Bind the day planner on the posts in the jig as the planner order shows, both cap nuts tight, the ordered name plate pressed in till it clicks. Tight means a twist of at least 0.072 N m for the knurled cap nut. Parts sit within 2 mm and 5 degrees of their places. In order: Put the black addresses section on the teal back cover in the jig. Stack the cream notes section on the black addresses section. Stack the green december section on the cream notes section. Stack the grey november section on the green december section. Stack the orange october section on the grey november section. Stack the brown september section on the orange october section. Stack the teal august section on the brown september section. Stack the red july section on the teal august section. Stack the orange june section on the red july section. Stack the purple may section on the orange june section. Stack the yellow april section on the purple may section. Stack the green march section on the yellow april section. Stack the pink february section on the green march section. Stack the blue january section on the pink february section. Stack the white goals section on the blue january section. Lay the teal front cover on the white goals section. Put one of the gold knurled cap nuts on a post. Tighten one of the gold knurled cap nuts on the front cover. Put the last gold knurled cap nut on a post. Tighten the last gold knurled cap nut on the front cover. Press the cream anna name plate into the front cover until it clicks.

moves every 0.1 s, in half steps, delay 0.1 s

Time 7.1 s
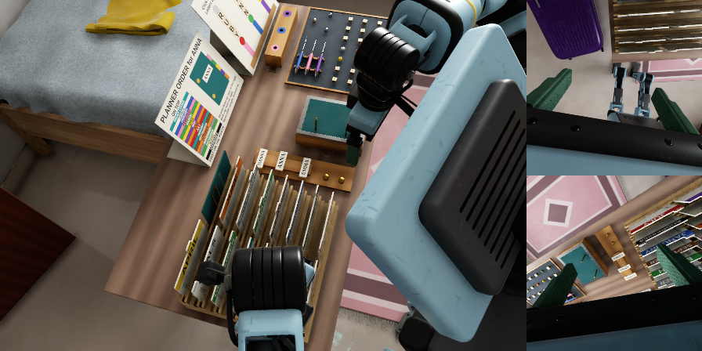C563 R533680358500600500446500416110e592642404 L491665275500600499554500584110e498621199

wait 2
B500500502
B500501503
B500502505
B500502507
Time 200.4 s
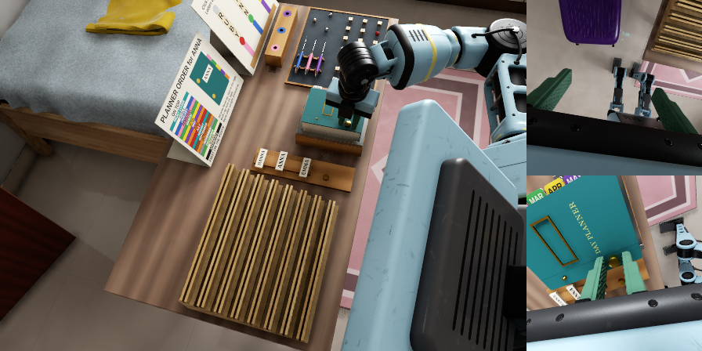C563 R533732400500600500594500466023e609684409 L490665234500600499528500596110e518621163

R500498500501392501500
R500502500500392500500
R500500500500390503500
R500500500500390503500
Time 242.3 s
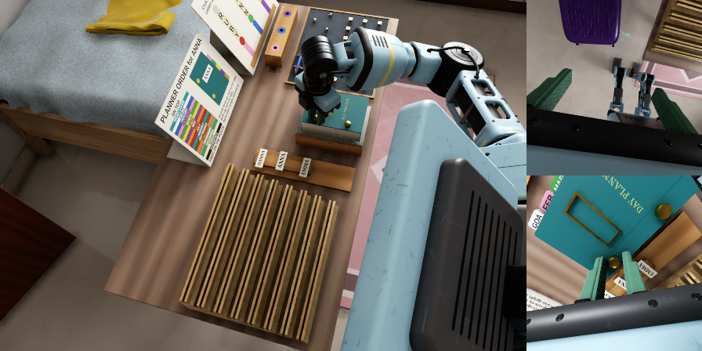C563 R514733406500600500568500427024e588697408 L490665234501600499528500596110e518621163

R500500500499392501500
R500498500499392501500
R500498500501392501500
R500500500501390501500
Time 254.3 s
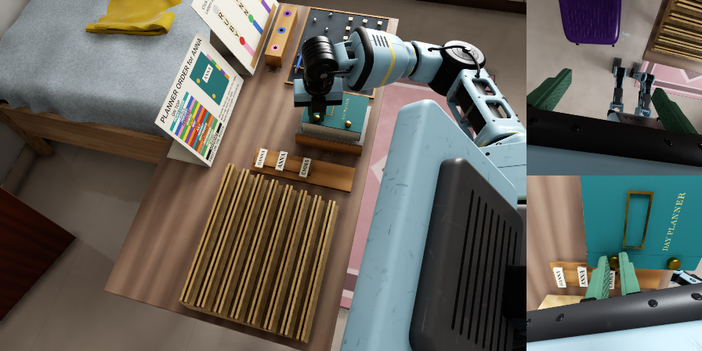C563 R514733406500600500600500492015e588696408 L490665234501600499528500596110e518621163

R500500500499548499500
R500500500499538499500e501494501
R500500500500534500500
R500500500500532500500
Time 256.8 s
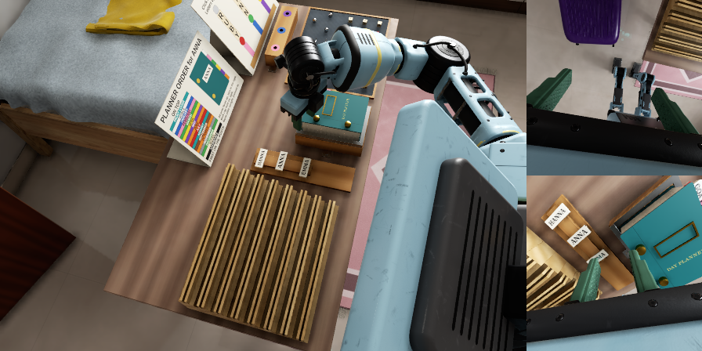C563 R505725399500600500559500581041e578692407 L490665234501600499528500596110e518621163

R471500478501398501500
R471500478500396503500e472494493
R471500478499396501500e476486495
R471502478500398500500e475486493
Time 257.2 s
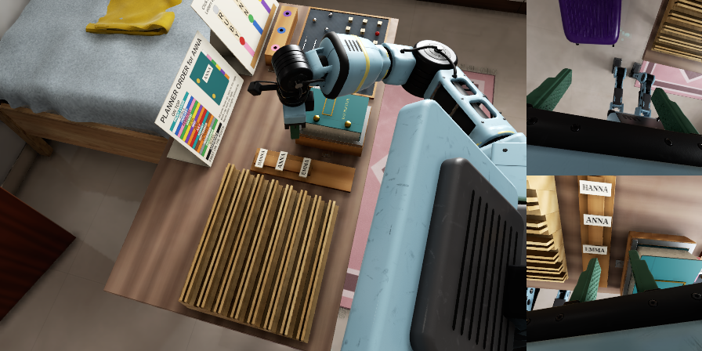C563 R499725394500600500486500599041e571691406 L490665234501600499528500596110e518621163

R471502478501398501500e472496491
R472504479500402503500
R477514481499410501500
R481536485500430500500
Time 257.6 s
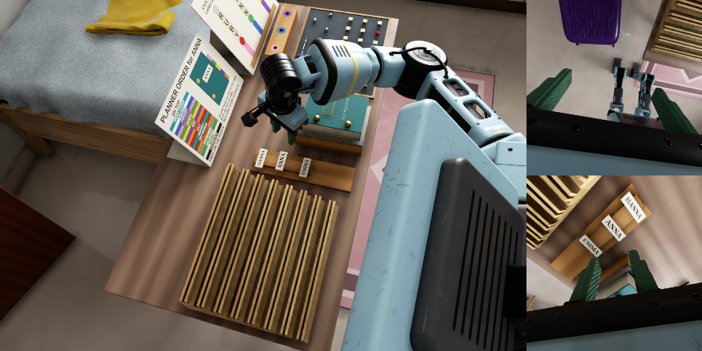C563 R493726389500600500422500563041e565690404 L490665234500600499528500596110e518621163

R488558490500454500500
R495570494500476500500
R499570499
R500552500
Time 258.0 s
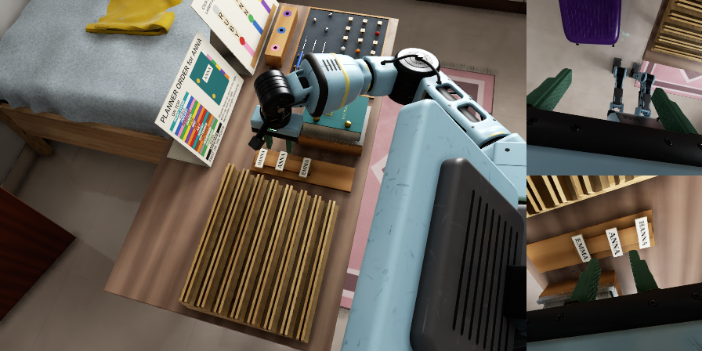C563 R490736387500600500405500530041e564694402 L490665234501600499528500596110e518621163

R500532500
R501514501
R501504501
hold
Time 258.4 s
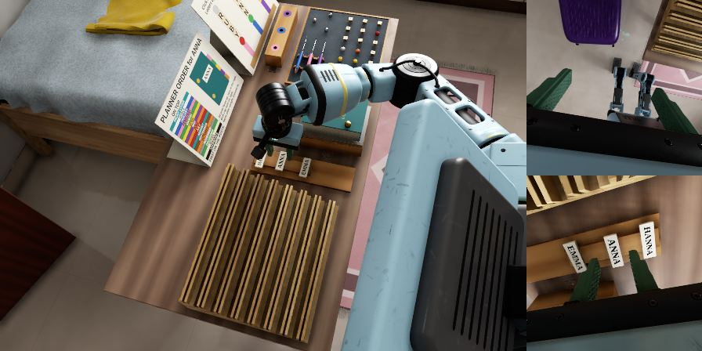C563 R490744387500600500404500530041e564697402 L490665234501600499528500596110e518621163

hold
R500510500499500501492
R500520503
R500532503500498500500
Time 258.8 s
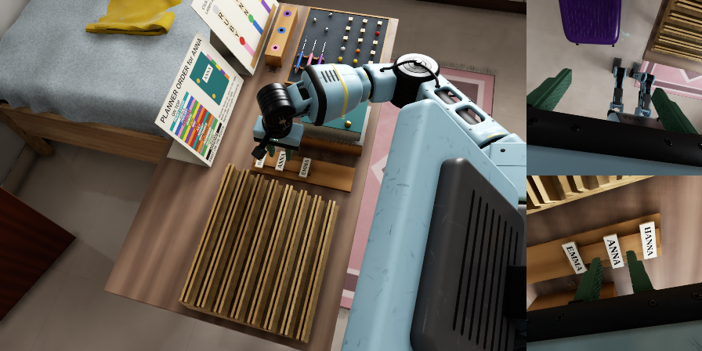C563 R490746387500600499404500530033e565697402 L490665234501600499528500596110e518621163

R500536503500496500500
R499530501
R499520501
R500510500
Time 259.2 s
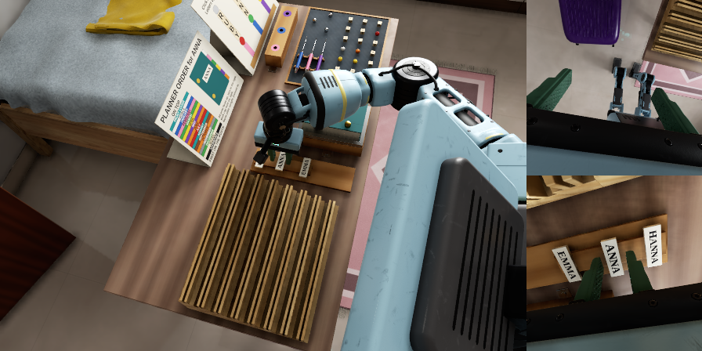C563 R490752388500600499404500528033e565700402 L490665234501600499528500596110e518621163

hold
hold
R500500500500500500468
hold
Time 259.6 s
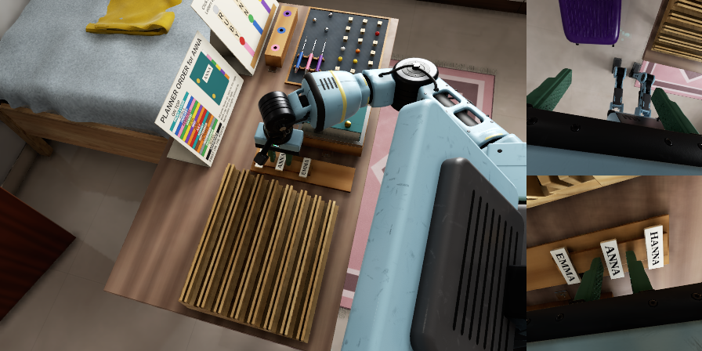C563 R490753388500600499404500528032e565700402 L490665234501600499528500596110e518621163

hold
hold
R500498500
R500488500
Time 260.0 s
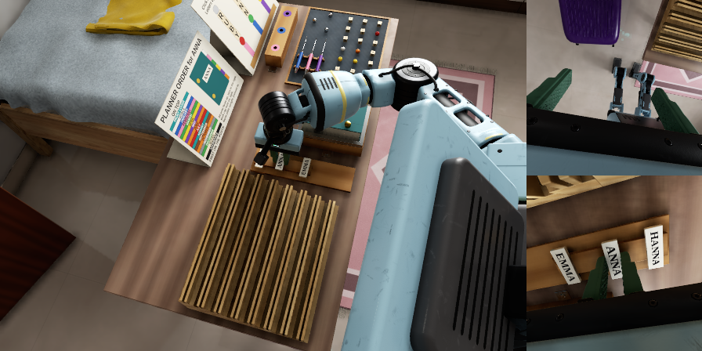C563 R490753388500600499404500528019e565700402 L490665234501600499528500596110e518621163

R500476500
R500458500
R500446500
R500452500
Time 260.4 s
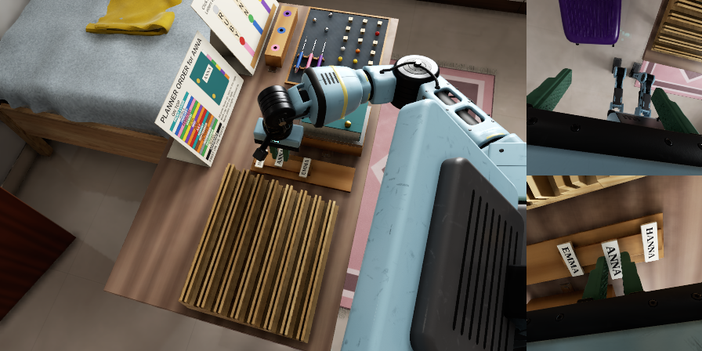C563 R490747388499600499404500528019e565698402 L490665234501600499528500596110e518621163

R500468500
R500484500
hold
hold
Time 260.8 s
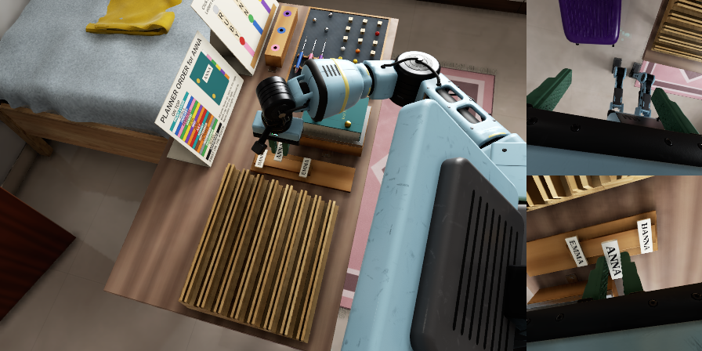C563 R490740388500600499404500528019e565696402 L490665234501600499528500596110e518621163

hold
R500486500
R500470500
R501444501
R508430506501500499500
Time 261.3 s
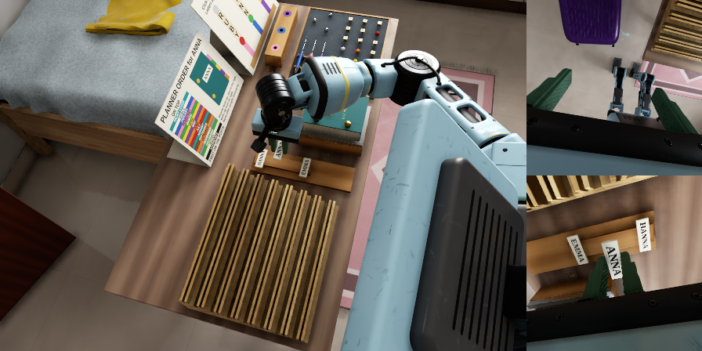C563 R490737388499600499404500528019e564695403 L490665234501600499528500596110e518621163

R521430519
R539446532
R556466549
R570484560
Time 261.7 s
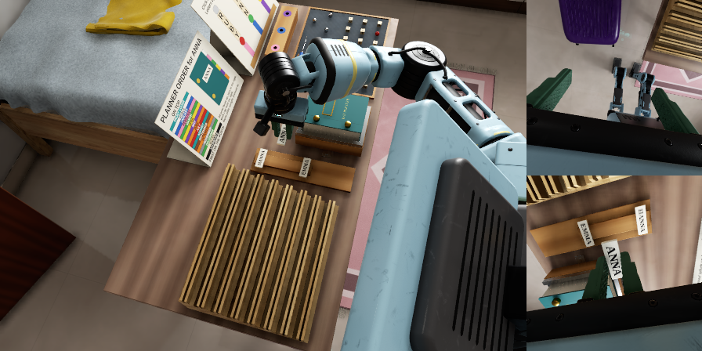C563 R494724391500600500404500528019e567689404 L490665234501600499528500596110e518621163

R578492566
R578494566
R576496563
R569500559
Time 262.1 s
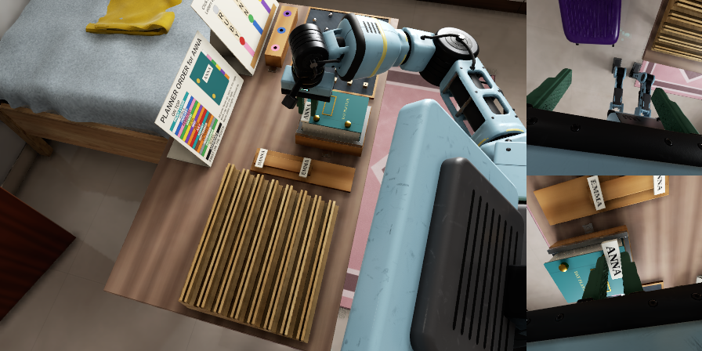C563 R510721405500600500404500528019e584686409 L490665234501600499528500596110e518621163

R554508546
R537516531
R518520516
R505518506
